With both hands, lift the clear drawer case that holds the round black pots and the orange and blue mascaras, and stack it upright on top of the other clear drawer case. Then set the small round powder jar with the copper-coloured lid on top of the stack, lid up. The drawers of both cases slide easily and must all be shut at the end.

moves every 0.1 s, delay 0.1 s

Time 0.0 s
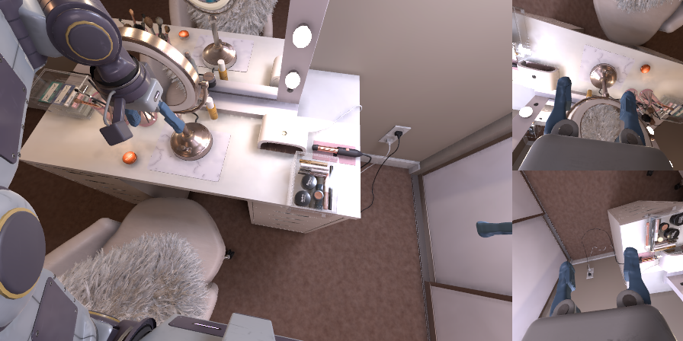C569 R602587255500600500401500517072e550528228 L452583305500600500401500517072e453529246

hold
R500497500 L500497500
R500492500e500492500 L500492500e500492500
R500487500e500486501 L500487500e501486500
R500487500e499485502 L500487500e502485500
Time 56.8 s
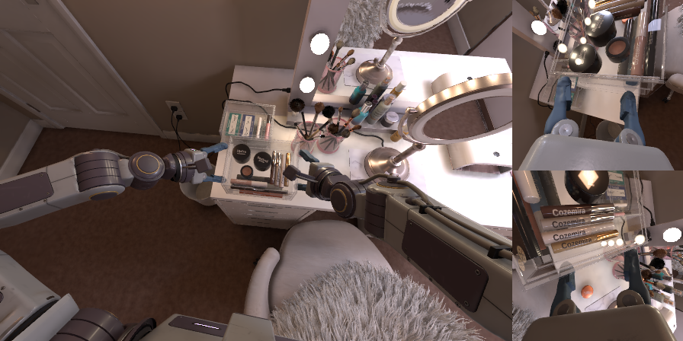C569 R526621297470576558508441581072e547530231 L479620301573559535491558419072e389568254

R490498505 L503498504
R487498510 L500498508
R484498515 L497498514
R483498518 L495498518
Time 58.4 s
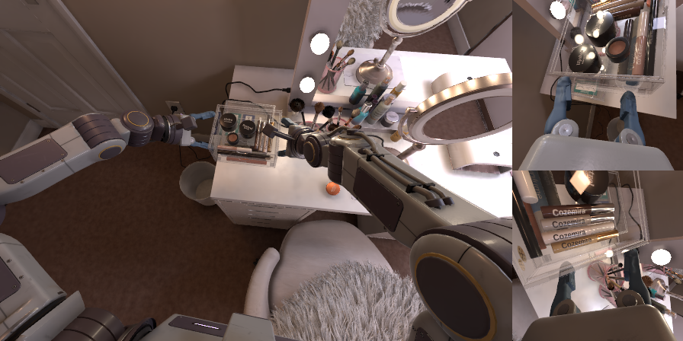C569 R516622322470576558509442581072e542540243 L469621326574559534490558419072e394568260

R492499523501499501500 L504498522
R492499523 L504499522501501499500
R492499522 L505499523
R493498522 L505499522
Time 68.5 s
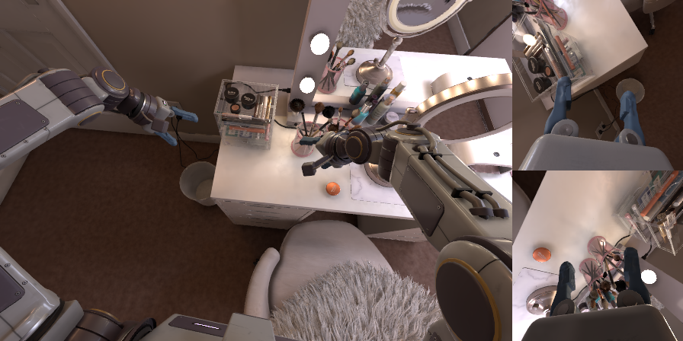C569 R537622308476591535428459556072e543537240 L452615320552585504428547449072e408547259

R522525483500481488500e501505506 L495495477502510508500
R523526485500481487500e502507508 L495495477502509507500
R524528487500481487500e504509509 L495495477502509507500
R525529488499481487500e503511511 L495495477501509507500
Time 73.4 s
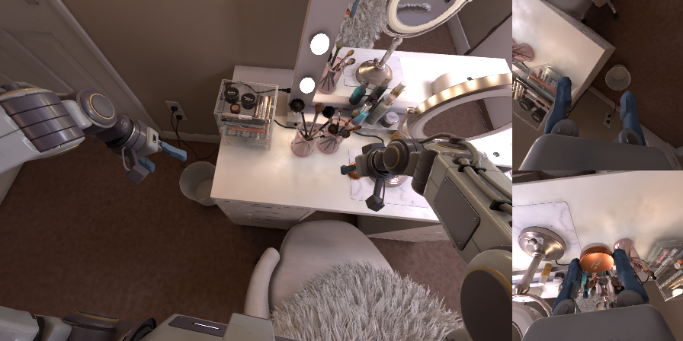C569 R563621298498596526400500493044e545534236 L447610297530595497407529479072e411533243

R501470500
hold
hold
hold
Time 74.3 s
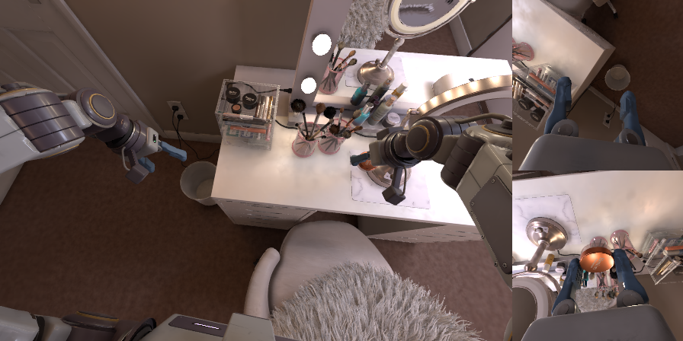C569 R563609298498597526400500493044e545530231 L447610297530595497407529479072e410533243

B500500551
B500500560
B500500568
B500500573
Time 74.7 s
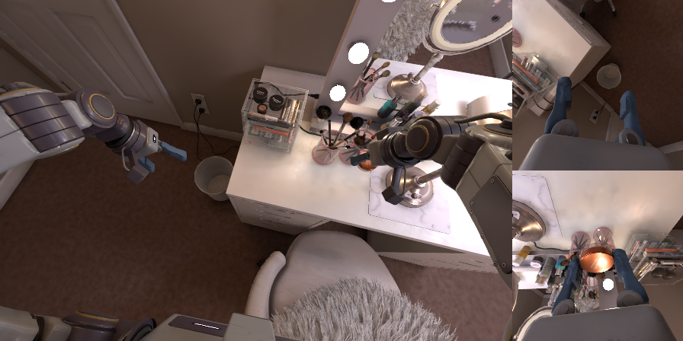C569 R563609299498597526400500493044e545530231 L447610297530595497407529479072e410533243

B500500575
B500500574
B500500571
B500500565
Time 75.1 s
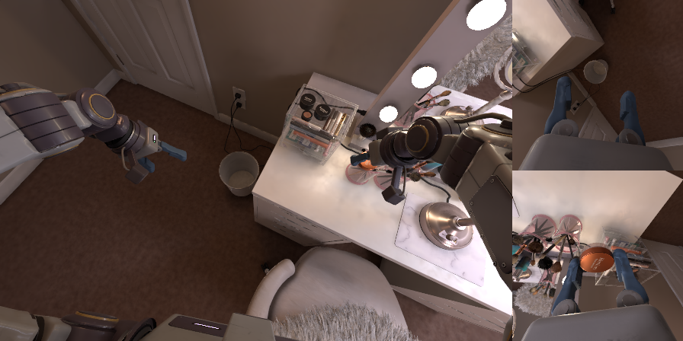C569 R563609299498597526400500493044e545530231 L447610297530595497407529479072e410533243

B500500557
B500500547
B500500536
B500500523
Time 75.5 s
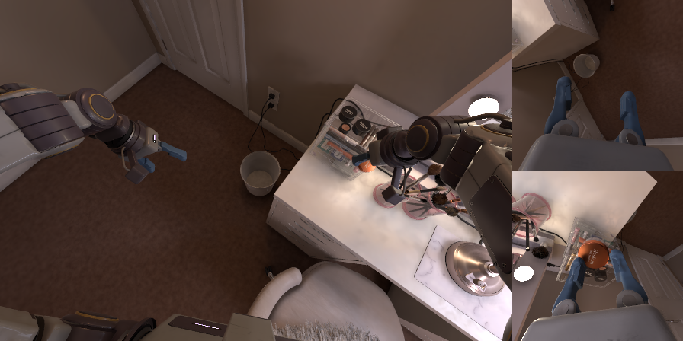C569 R563609298498597526400500493032e545530231 L447610297530595497407529479072e410533243

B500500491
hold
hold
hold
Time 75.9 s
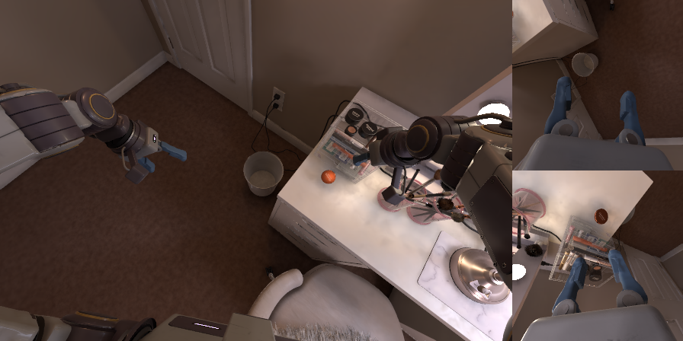C569 R563609298498597526400500493032e545530230 L447610297530595497407529479072e410533243

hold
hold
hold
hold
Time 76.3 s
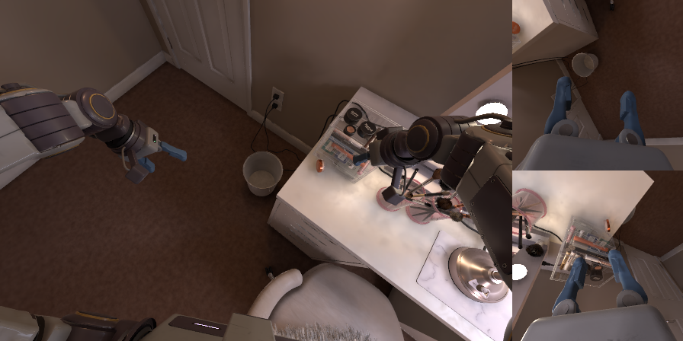C569 R563609298498597526400500493032e545530230 L447610297530595497407529479072e410533243

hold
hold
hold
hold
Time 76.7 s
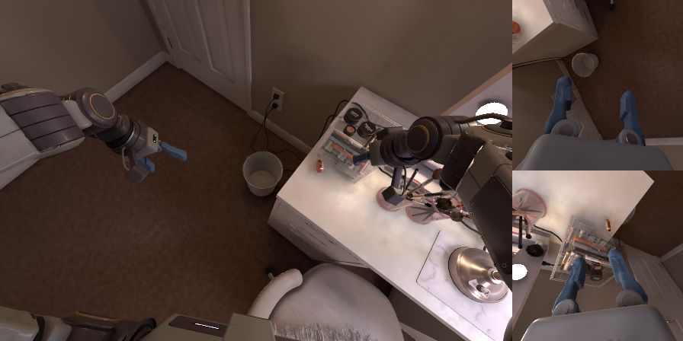C569 R563609298498597526400500493032e545530230 L447610297530595497407529479072e411533243

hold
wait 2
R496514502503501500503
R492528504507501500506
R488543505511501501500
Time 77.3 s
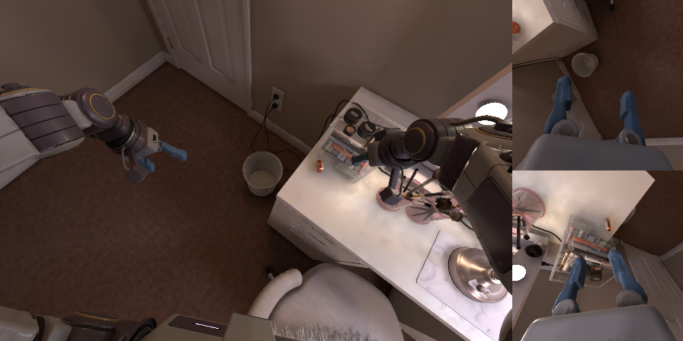C569 R562613299498596529400500493035e544531232 L447610297530595497407529479072e410533243

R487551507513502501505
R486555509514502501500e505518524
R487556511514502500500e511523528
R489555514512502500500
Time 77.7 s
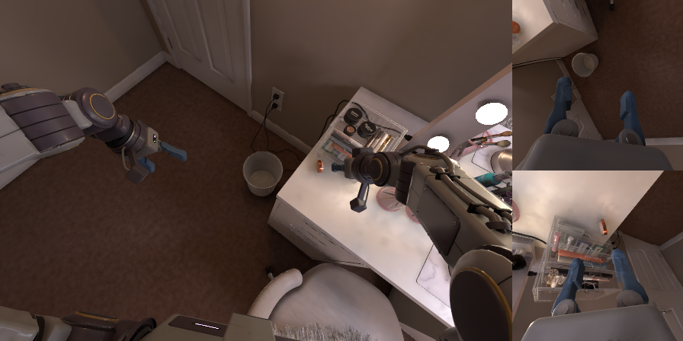C569 R557630302498591542400500495040e544535238 L447610297530595497407529479072e411533243

R491553516511501500500
R493546517509501500500
R495536514506501500500
R497521509
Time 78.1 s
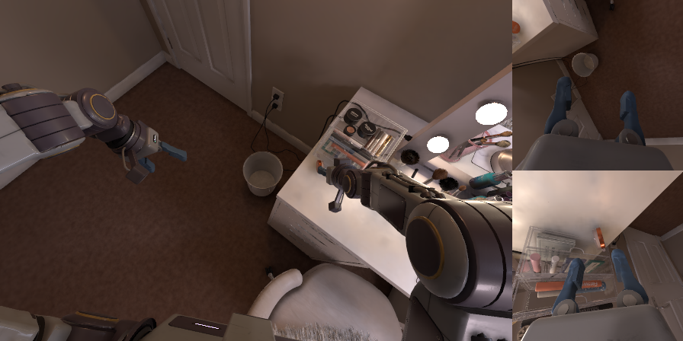C569 R554649308499585553400500497040e546549251 L447610297530595497407529479072e411533243

R499509504
R500502502501500500500
hold
hold
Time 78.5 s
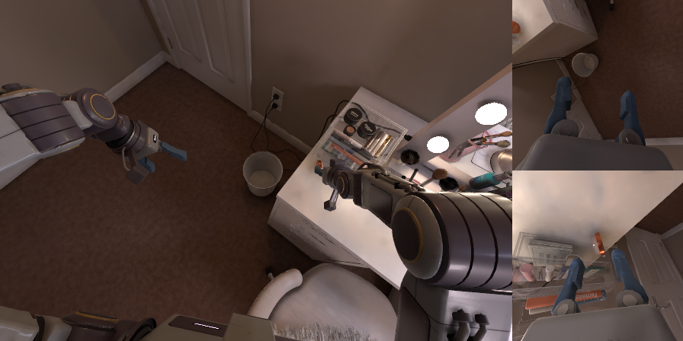C569 R554652310499584554400500497040e547552252 L447610297530595497407529479072e411533243

R499507503500501498500e501506503
R499515507500502496500e501513507
R498522511500503494500e499520510
R499523512501503494500e500523511
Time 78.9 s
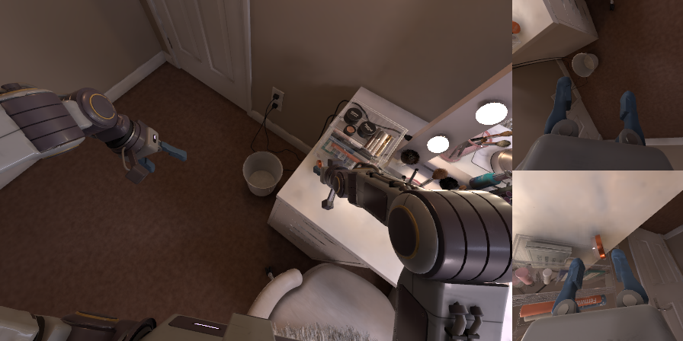C569 R554655311502584554400503499040e547553253 L447610297530595497407529479072e411533243

R500521512e505522510
R501517510e507518508
R501510506
hold
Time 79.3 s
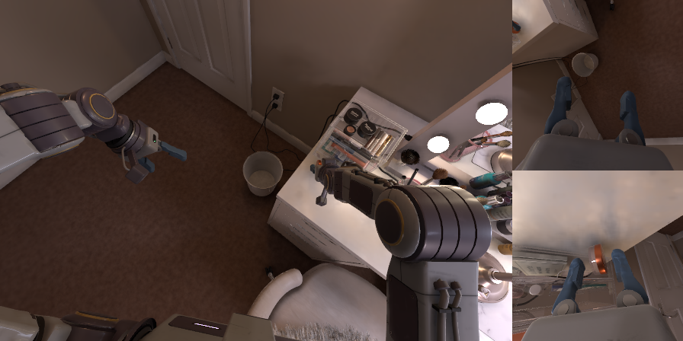C569 R554662315507584555400507501040e548561257 L447610297530595497407529479072e411533243

hold
R500500500500500500472
hold
hold
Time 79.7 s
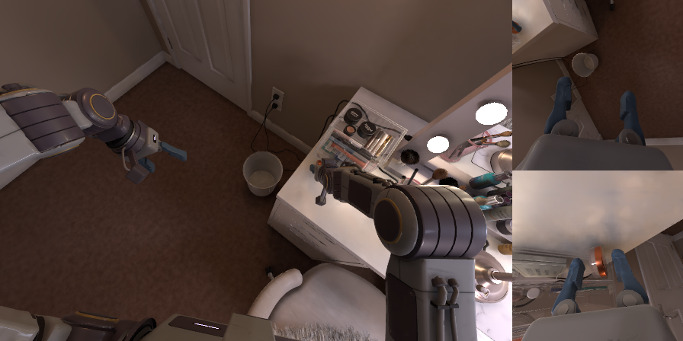C569 R554663316507583555400507501040e549562257 L447610297530595497407529479072e411533243

hold
hold
hold
hold
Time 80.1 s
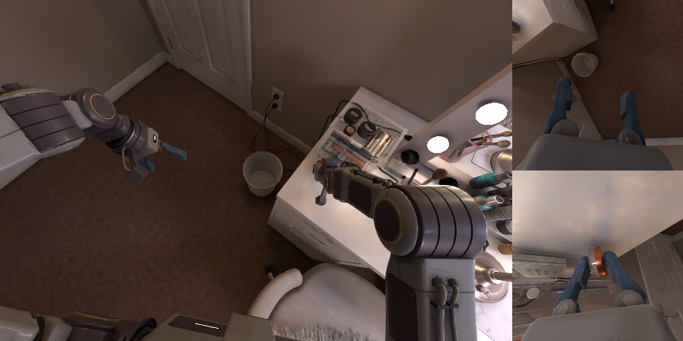C569 R554663316507583555400507501017e549562257 L447610297530595497407529479072e411533243

hold
hold
hold
R500500500500500500506
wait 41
R501494496
R502488491
R505486482
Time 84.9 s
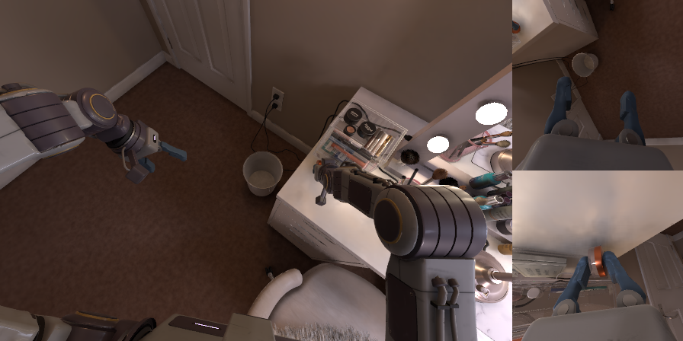C569 R554662315507583555400507501016e549562257 L447610297530595497407529479072e411533243

R509489474
R512493468
R514496465
R514498464
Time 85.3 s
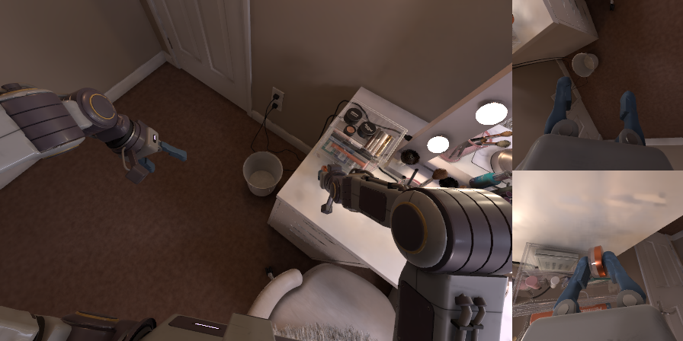C569 R557658305507583555400507501016e551554253 L447610297530595497407529479072e410533243

R514500464
R515502464
R514505466
R511509474
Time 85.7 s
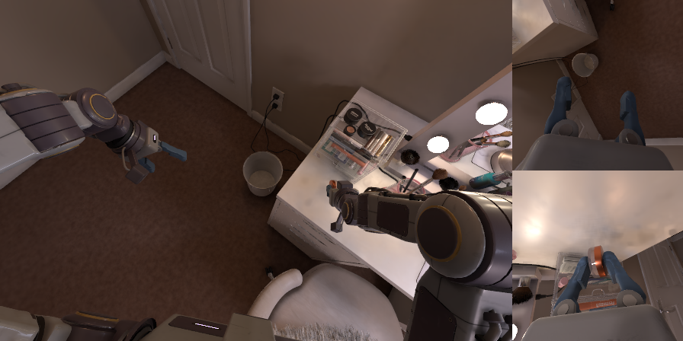C569 R562658292507583555400507501016e555551251 L447610297530595497407529479072e410533243

R507513483
R503513492
R501510497
hold
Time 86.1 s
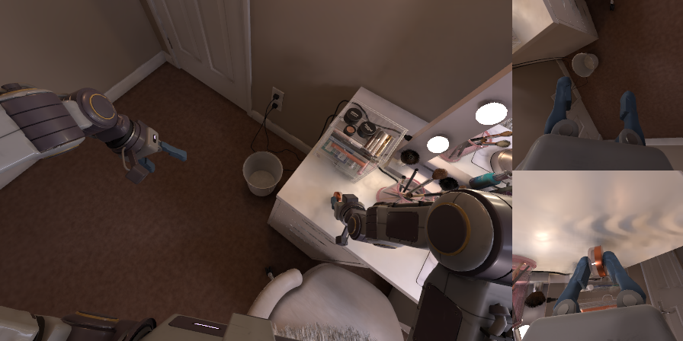C569 R565662287507583555400507501016e558555253 L447610297530595497407529479072e411533243

R500502500
hold
hold
R500500500500500500519
hold
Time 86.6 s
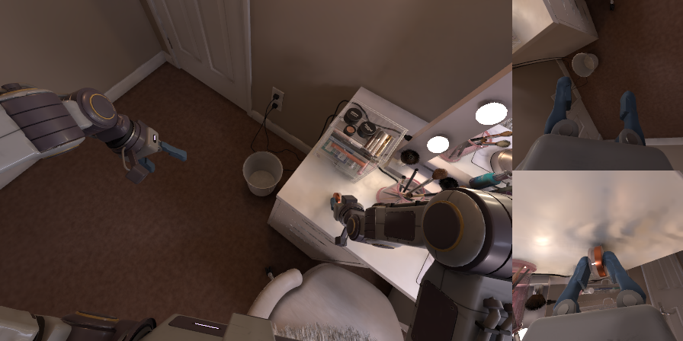C569 R565663286507583555400507501016e558555253 L447610297530595497407529479072e411533243

hold
hold
hold
hold
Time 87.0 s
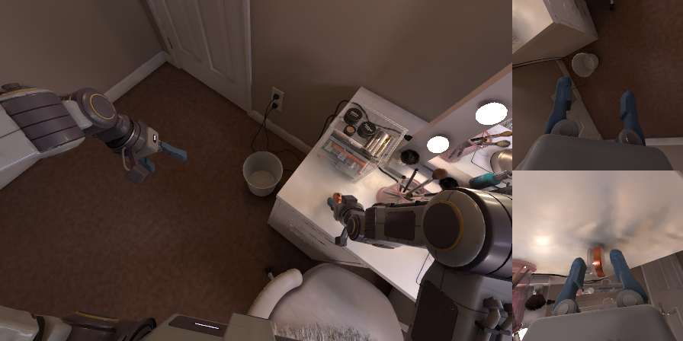C569 R565663286507583555400507501035e558555253 L447610297530595497407529479072e411533243

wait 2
R500494497500503500511
R499487494500506500525
R499480492500510500500
R498479492501514500529
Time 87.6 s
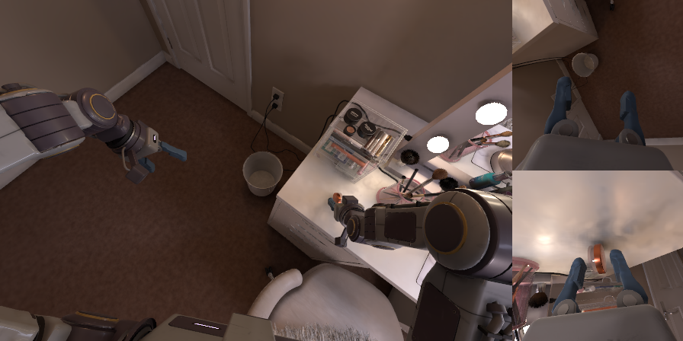C569 R565661285508583555400507504037e557553252 L447610297530595497407529479072e410533243

R499483495501518500500
R498489498502521500516
R498493501502522499500e478499499
R497496502502523499500e483502501
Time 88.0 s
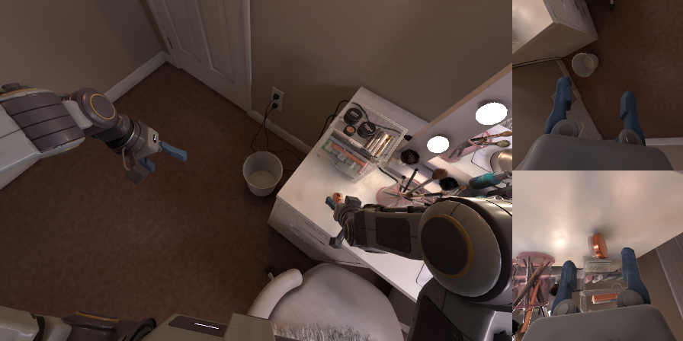C569 R564654283519583553403507524068e549547249 L447610297530595497407529479072e411533243

R498498503502523500500e487505503
R498500504502523500500e492507504
R497501503501523500500e493508505
R497501503501524499503e496510506
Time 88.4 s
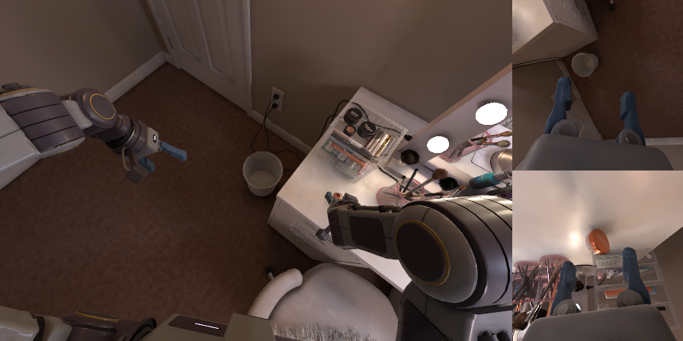C569 R563653284533582547414506550068e545548250 L447610297530595497406529479072e411533243

R497500503502523499500
R497501503502523500500e503512507
R497501503502523500500
R497501503502523500500
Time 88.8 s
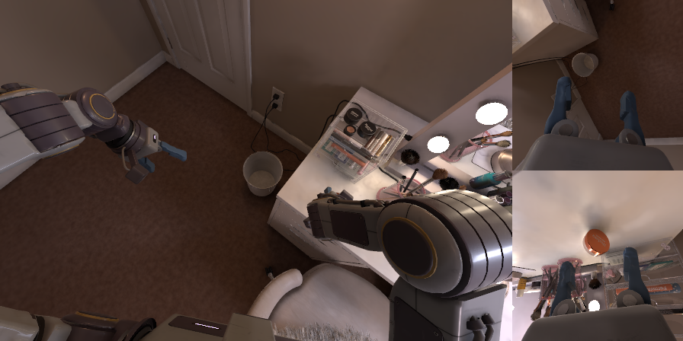C569 R562653285546581537432505573071e543552252 L447610297530595497406529479072e411533243

R497502503502523500500
R496502503501523500500
R497502503501523500500
R497501503501523500500
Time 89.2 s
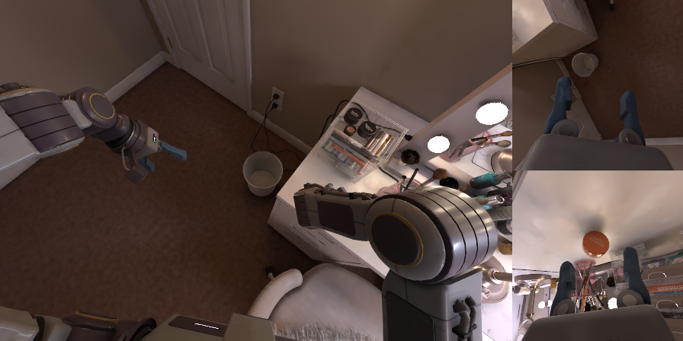C569 R561654286555580524456503590071e542556254 L447610297530595497407529479072e411533243

R496502503502522500500
R496502503502522499500
R496502502502521499500
R496502502501519500500e501515506
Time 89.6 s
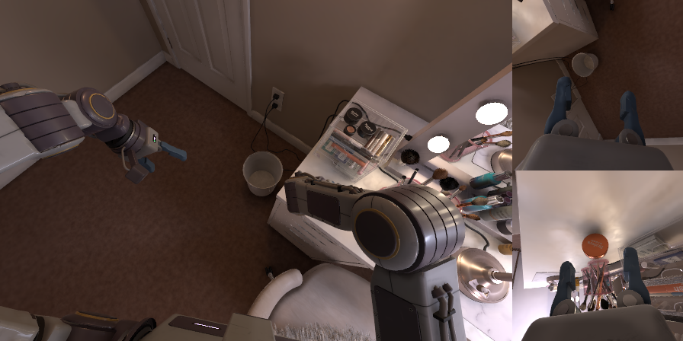C569 R560654287559580509483501599071e540561256 L447610297530595497407529479072e411533243

R498502501501512500500
R499501501
hold
R500500500500500500500
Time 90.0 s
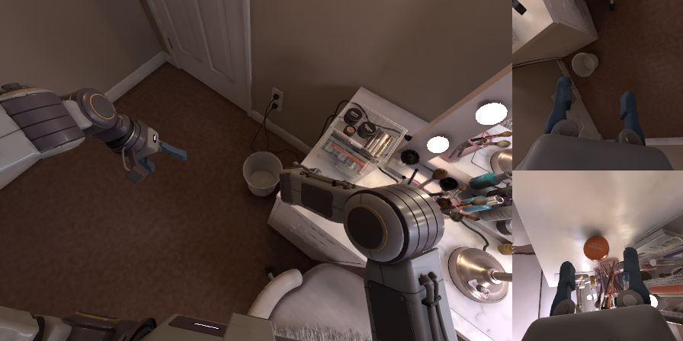C569 R559655288560580500501500600071e540565258 L447610297530595497407529479072e411533243

hold
R501501500
R504506500500499501500
R507511499500498501500
R511516499500497501500
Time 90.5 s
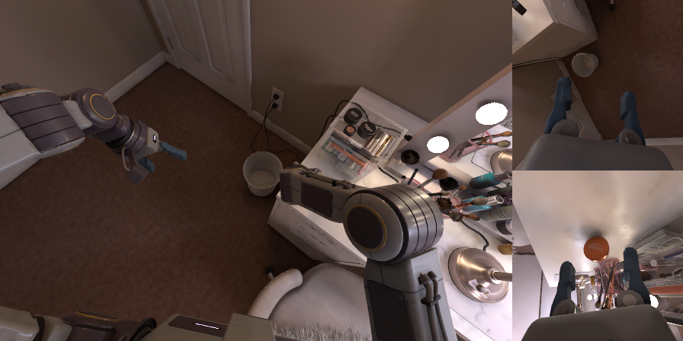C569 R559656288560580500501500600071e540565258 L447610297530595497407529479072e411533243

R512519499500497501500
R511517500
R509513500
R505508500
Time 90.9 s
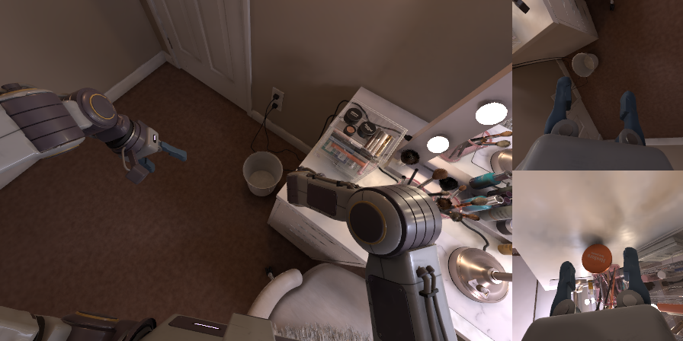C569 R563662288559581501498500600071e543569259 L447610297530595497407529479072e410533243

hold
hold
R500500500500500500462
hold
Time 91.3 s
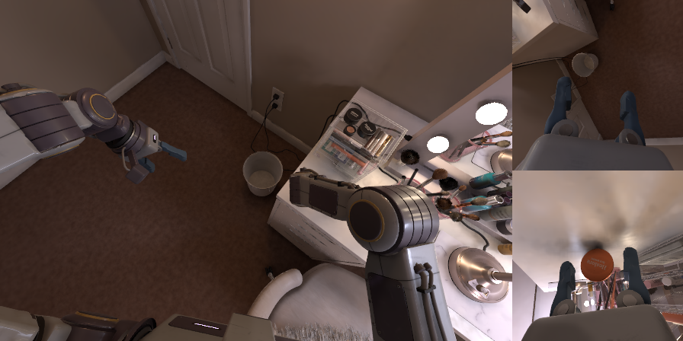C569 R564664288559581502497500600071e544570260 L447610297530595497407529479072e411533243

hold
hold
hold
hold
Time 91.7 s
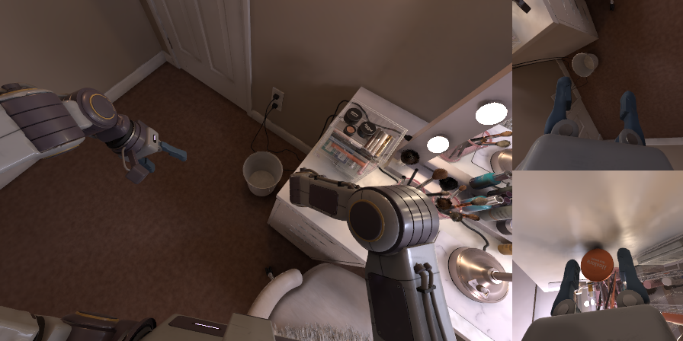C569 R564664288559581502497500600051e544570260 L447610297530595497407529479072e411533243

hold
hold
hold
hold
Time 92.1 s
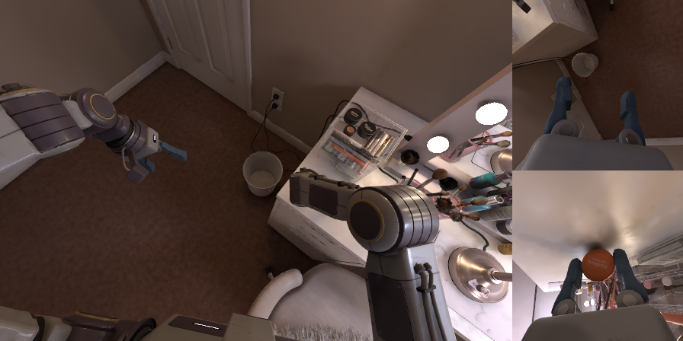C569 R564664288559581502497500600044e544570260 L447610297530595497407529479072e411533243

hold
hold
R500491500502502503500
R499481500504504507500
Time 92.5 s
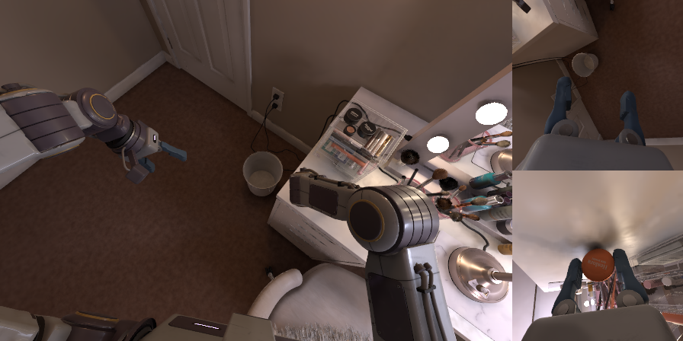C569 R564664288558581502498499600044e544570259 L447610297530595497407529479072e411533243

R499470501506506511500
R499463501507508514500
R498460502508509516500
R498460503509510517500
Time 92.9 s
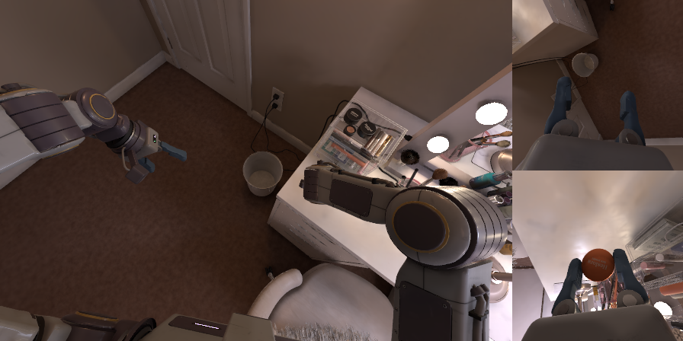C569 R564651288545589505507491599044e555556254 L447610297530595497407529479072e410533243

R498462505509510517500
R499464506509510517500
R498465507509510517500
R499466507509510517500
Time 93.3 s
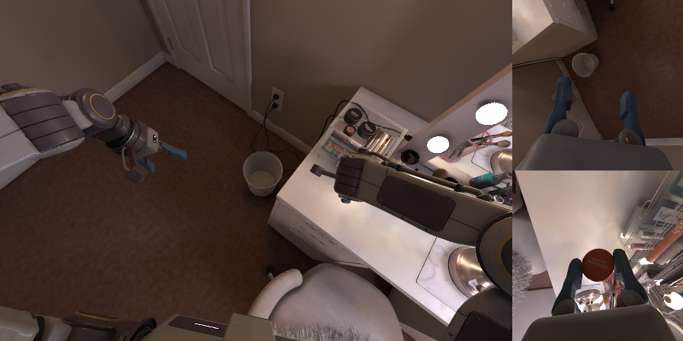C569 R563640290529595510520483596044e564548247 L447610297530595497407529479072e410533243

R498466508509510517500
R499466508509510516500
R499467508509510516500
R499467509509510517500
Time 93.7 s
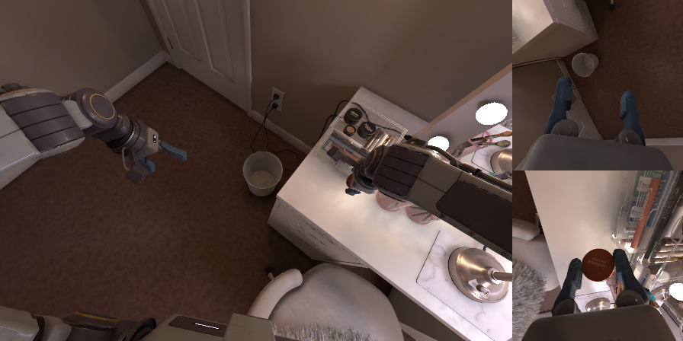C569 R563627292511598519536478591044e575542237 L447610297530595497407529479072e410533243

R500469510509510517500
R501471512509510517500
R502474514509510516500
R503475517510510516500
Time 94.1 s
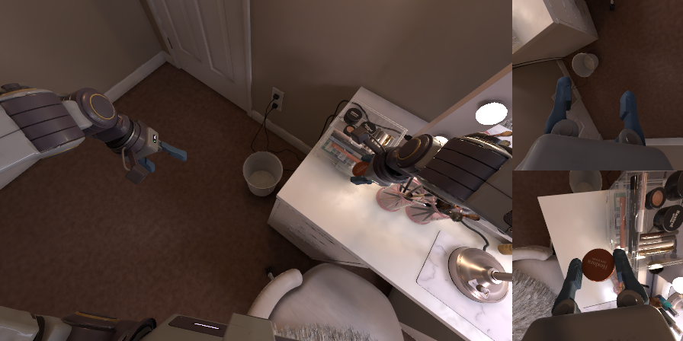C569 R563616296494595529552478583044e585542229 L447610297530595497407529479072e410533243

R505478520510510516500
R507482522510510517500
R508486525510510517500
R510489528510510517500
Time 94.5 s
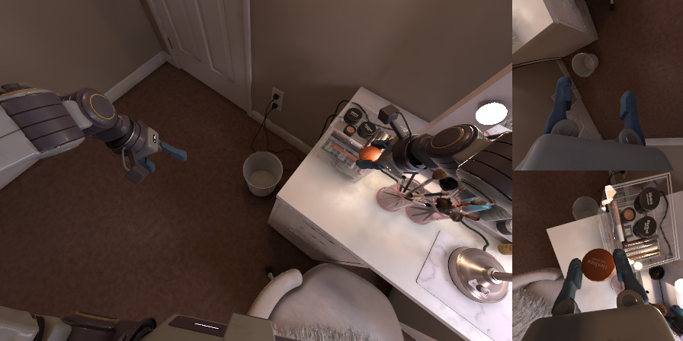C569 R565609303479588542566481573044e591545224 L447610297530595497407529479072e410533243

R513494532510510516500
R515498536510510516500
R516500538510510516500
R516502538510510516500
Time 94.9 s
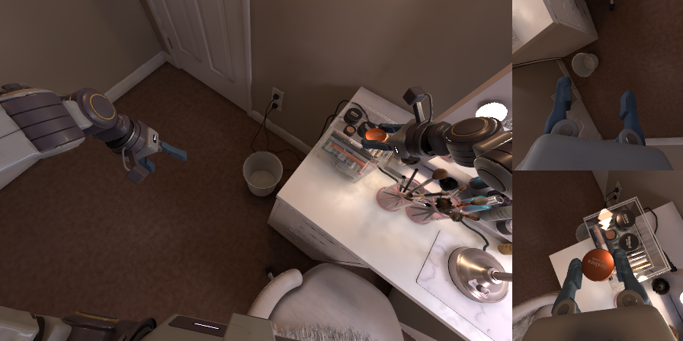C569 R570606317467576556579489561044e597554226 L447610297530595497407529479072e411533243

R516506538510510516500
R515511535509509515500
R512517526507507511500
R507520516505504507500
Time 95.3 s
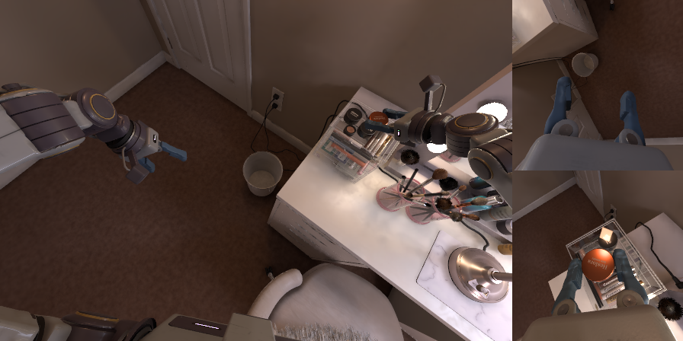C569 R575609328461564566585498552044e598560231 L447610297530595497407529479072e411533243

R503516507
hold
hold
hold
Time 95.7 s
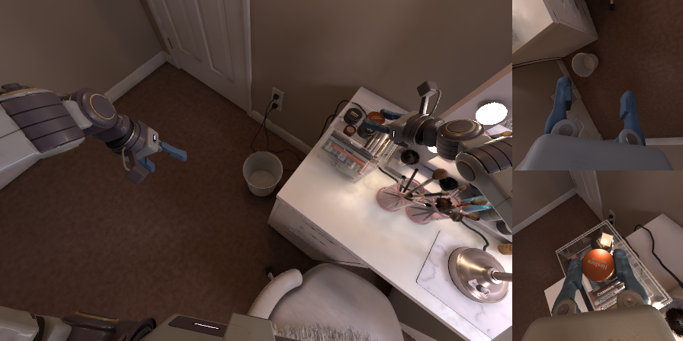C569 R576614331460560569587500550044e599566233 L447610297530595497407529479072e411533243

hold
R499503500
R500507500
R500509500
R500510500
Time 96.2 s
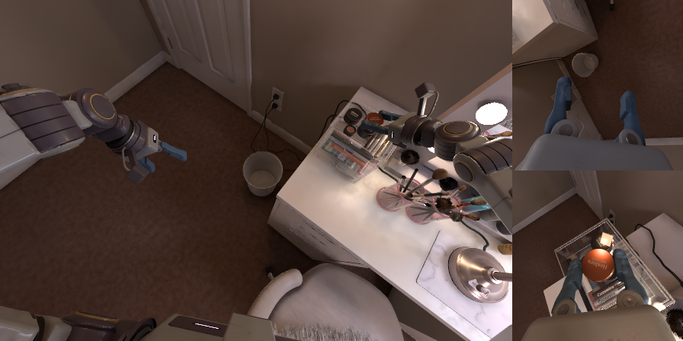C569 R576615331460560569587500550044e599566233 L447610297530595497407529479072e411533243

R500509500
R500509500
R500506500
hold
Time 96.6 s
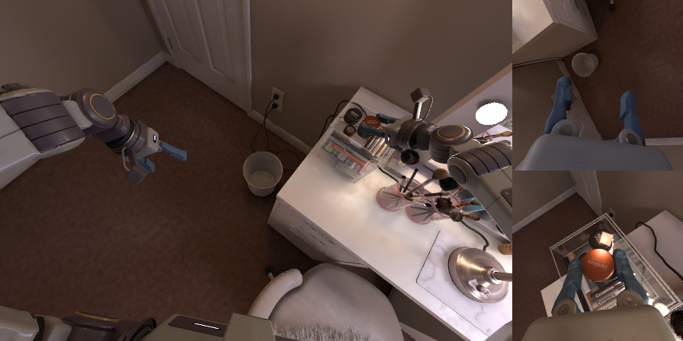C569 R576618331460560569587500550044e599568233 L447610297530595497407529479072e411533243

hold
R500502499499501500528
hold
hold
hold
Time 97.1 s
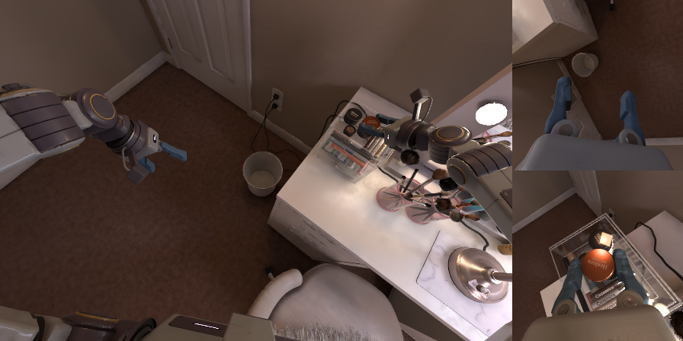C569 R576618331461560570587499549045e599568233 L447610297530595497407529479072e411533243

hold
hold
hold
hold
